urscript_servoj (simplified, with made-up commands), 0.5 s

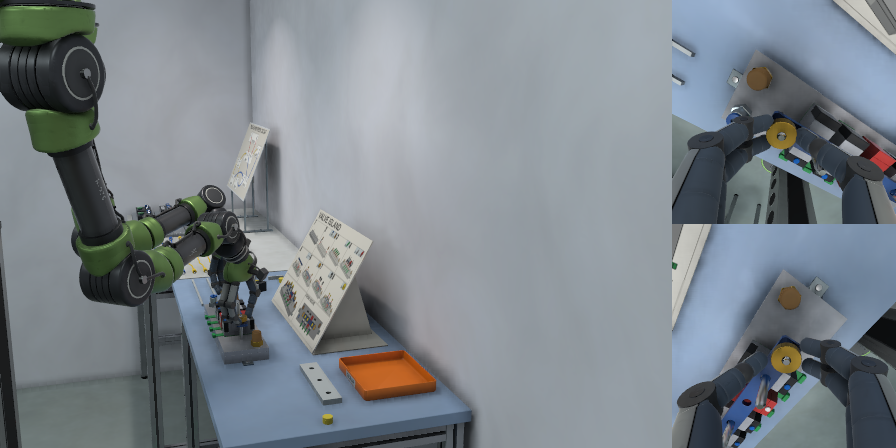R joints -51 13 86 -8 -60 -168, 431 189 890, 0 0 -100, -77 -64 0, 33, tips 0 -25 145, 12 24 146, -12 25 146. L joints 38 3 99 41 -106 90, 429 405 889, 0 0 -100, 47 -88 0, 21, tips 0 19 144, 12 -19 146, -12 -19 146. Torso joints 708. Base. Camera 168 -1431 1453, 29 94 -21, 96 -29 0
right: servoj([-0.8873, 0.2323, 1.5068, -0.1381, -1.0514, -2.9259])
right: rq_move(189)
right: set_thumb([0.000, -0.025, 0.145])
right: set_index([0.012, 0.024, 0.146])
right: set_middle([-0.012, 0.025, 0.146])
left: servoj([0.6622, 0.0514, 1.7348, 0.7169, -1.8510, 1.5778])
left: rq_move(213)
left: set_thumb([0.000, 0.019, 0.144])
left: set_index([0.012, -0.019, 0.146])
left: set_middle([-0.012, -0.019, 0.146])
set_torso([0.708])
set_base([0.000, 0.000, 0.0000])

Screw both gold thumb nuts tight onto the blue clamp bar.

right: rq_move(187)
right: set_thumb([0.000, -0.026, 0.145])
right: set_middle([-0.012, 0.024, 0.146])
left: servoj([0.6344, -0.0745, 1.8738, 0.5792, -1.4070, 2.1546])
left: rq_move(200)
left: set_thumb([0.000, 0.022, 0.144])
left: set_index([0.012, -0.022, 0.146])
left: set_middle([-0.012, -0.022, 0.146])
set_base([0.000, 0.000, -0.0002])
